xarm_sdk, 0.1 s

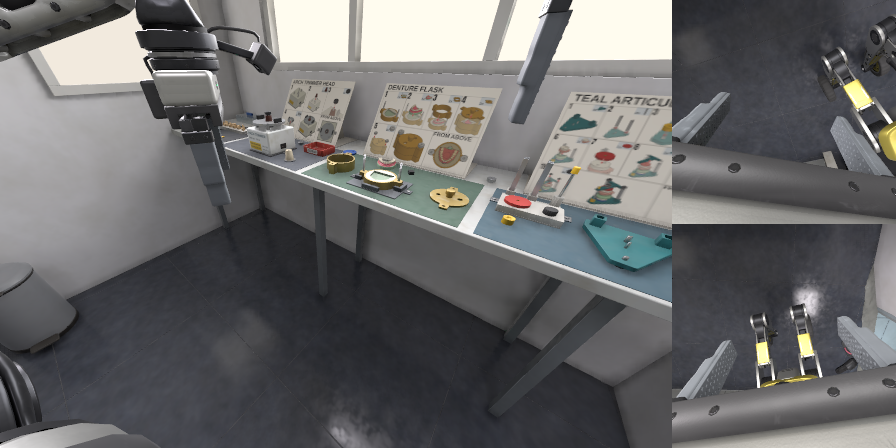R 395 -83 297, 0 0 -100, 0 -100 0, 110. L 328 302 202, 0 0 -100, -70 -71 0, 110. Base. Camera 121 36 328, 75 33 -57, 40 -91 0
right.set_servo_cartesian([394.7, -83.0, 296.8, 179.9, 0.0, 0.0])
right.set_gripper_position(850)
left.set_servo_cartesian([328.5, 301.7, 202.3, 179.8, 0.1, -44.7])
left.set_gripper_position(850)
base.move(0.0, 0.0, 0.0)

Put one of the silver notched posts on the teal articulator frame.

right.set_servo_cartesian([394.7, -83.4, 296.8, 180.0, 0.0, 0.0])
left.set_servo_cartesian([328.6, 301.3, 202.4, 179.9, 0.2, -44.7])
base.move(0.0, 0.0, 4.7)
